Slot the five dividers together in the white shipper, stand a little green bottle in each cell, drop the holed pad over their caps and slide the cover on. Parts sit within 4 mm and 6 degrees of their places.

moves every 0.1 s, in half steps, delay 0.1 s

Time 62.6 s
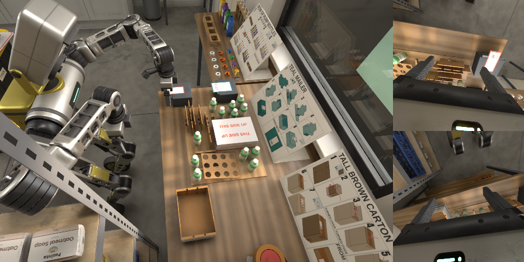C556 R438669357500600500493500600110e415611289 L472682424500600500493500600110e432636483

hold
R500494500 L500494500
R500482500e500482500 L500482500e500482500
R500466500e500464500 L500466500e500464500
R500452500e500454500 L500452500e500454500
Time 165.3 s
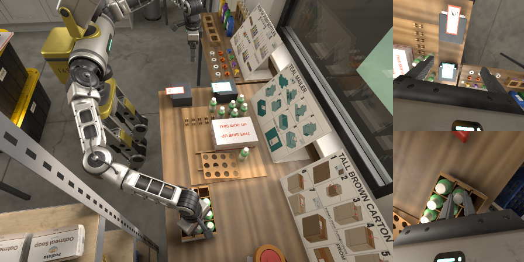C556 R510712288520597484437500423021e432647321 L497663478500600500491500600110e456617536

R500498500
hold
R498490499
R500470500
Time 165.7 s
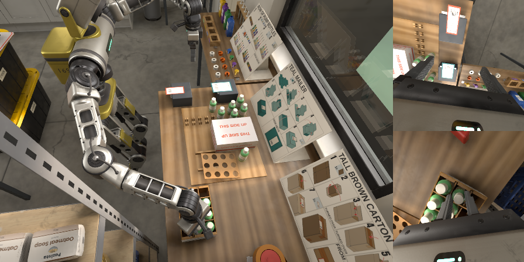C556 R510711288520597484437500423029e432647321 L497663478500600500491500600110e456617536

R509450517499494497500
R520442547495486492500
R531454572492478490503
R538474588492476490500
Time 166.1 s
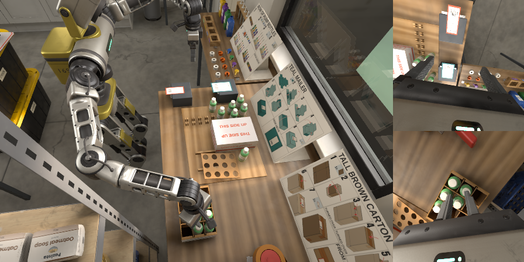C556 R513701295525595483442500418031e429644320 L497663477500600500491500600110e456617536

R543490596495476490500
R544496601496476488500
R541498602496476488500
R541498602496476488500
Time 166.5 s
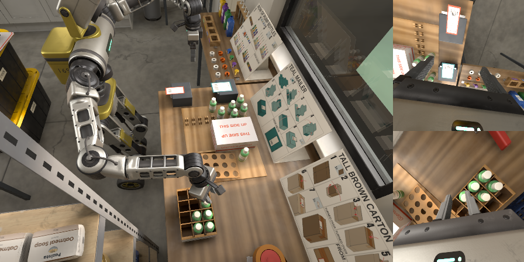C556 R522698316536592484458500409032e430644320 L497663477500600500491500600110e456617536

R542498600496476488500
R544498601497476486500
R544496601497476486503e533516520
R542496600498476487500e536514522
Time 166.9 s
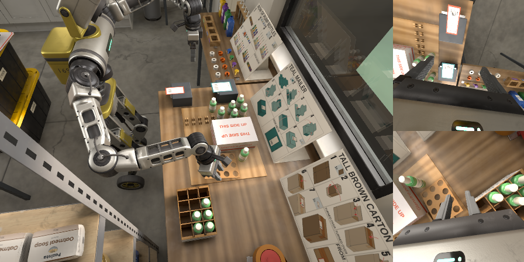C556 R531698338547588488476500403032e435648323 L497663477500600500491500600110e456617536

R541496602498476487500e540514527
R543496603498476487500e540520531
R541496602499476486500
R541498602501476487500
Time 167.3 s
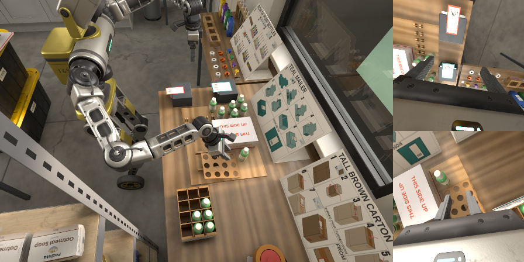C556 R540697361556583496494500400035e444652329 L497663478500600500491500600110e456617536

R540496604501476487500
R541496602501476487500
R540496604501476487503
R540496604501476487500
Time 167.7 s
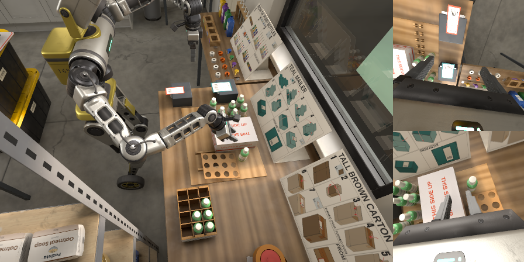C556 R550696383564577508512500401035e453657338 L497663478500600500491500600110e456617536

R540496604504476486500
R538496603504476486500
R538496603504476486500
R538496603506476487500
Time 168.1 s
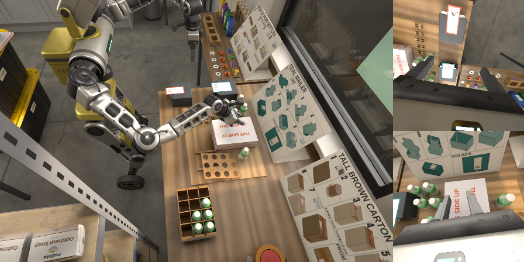C556 R558695406569570522530500405038e461660350 L497663477500600500491500600110e456617536

R537498604504476489500
R537500604504478489500
R533504592506480490500
R526510569505484491500
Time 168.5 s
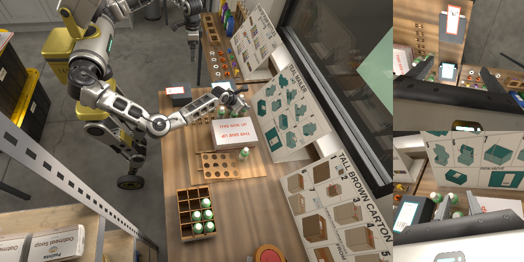C556 R567695429569563536546500411038e469661366 L497663478500600500491500600110e456617536

R515514542504488493503
R506512518
R502508504
hold
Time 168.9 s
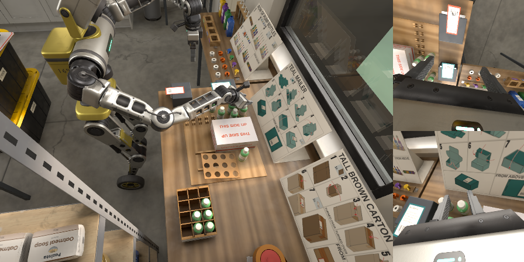C556 R570698437569559542553500415041e471662375 L497663477500600500491500600110e456617536

hold
hold
R498520499
R498538499500498500500
R498546499
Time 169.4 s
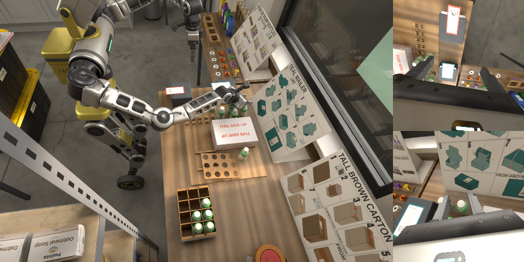C556 R570699437569559542552500415041e471663375 L497663478500600500491500600110e456617536

R500540500
R499530502
R500518500
R501510498
